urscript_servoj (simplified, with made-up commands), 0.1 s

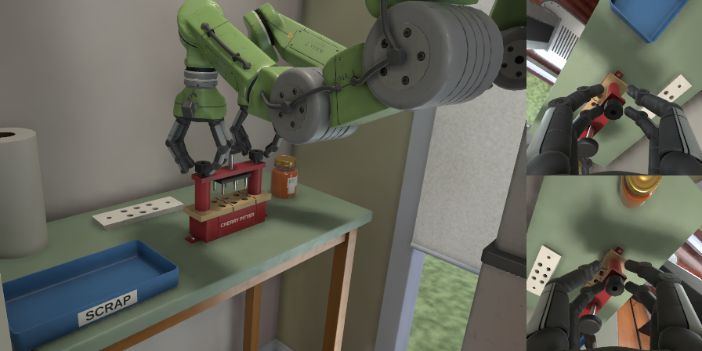R joints -24 -11 69 54 122 145 -70, 473 -25 971, 0 0 -100, -81 -58 0, 31, tips 18 -24 146, 18 22 146, -18 24 146, -18 -24 147. L joints -8 -27 78 61 121 147 -16, 453 148 970, 0 0 -100, 81 58 0, 30, tips 18 24 146, 18 -22 146, -18 -24 147, -18 24 147. Torso joints 781. Base. Camera -201 660 1246, 65 -68 -33, -71 -70 6
right: servoj([-0.4133, -0.1920, 1.2054, 0.9351, 2.1309, 2.5340, -1.2212])
right: rq_move(193)
right: set_thumb([0.018, -0.024, 0.146])
right: set_index([0.018, 0.022, 0.146])
right: set_middle([-0.018, 0.024, 0.146])
right: set_ring([-0.018, -0.024, 0.147])
left: servoj([-0.1335, -0.4655, 1.3663, 1.0564, 2.1126, 2.5570, -0.2755])
left: rq_move(193)
left: set_thumb([0.018, 0.024, 0.146])
left: set_index([0.018, -0.022, 0.146])
left: set_middle([-0.018, -0.024, 0.147])
left: set_ring([-0.018, 0.024, 0.147])
set_torso([0.781])
set_base([0.000, 0.000, 0.0000])

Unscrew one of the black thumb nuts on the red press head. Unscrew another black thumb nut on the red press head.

right: servoj([-0.4183, -0.1970, 1.1309, 1.0560, 2.0488, 2.6316, -0.7598])
right: rq_move(184)
right: set_thumb([0.018, -0.026, 0.146])
right: set_index([0.018, 0.026, 0.146])
right: set_middle([-0.018, 0.026, 0.147])
right: set_ring([-0.018, -0.027, 0.147])
left: servoj([-0.1215, -0.4676, 1.4436, 0.9395, 2.1806, 2.4708, -0.7489])
left: rq_move(182)
left: set_thumb([0.018, 0.026, 0.147])
left: set_index([0.018, -0.026, 0.147])
left: set_middle([-0.018, -0.026, 0.147])
left: set_ring([-0.018, 0.027, 0.147])
set_base([0.000, 0.000, 0.0001])
